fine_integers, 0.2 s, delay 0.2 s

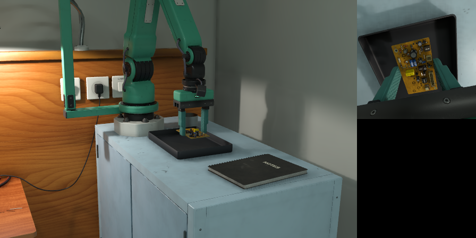R 279 68 61, 0 0 -100, -1 -100 0, 60. Camera 1346 -500 380, -88 43 -23, 44 90 1
27871,6784,6124,-31412,135,-26,5992

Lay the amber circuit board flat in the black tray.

24775,8141,4183,-31408,255,-56,5500
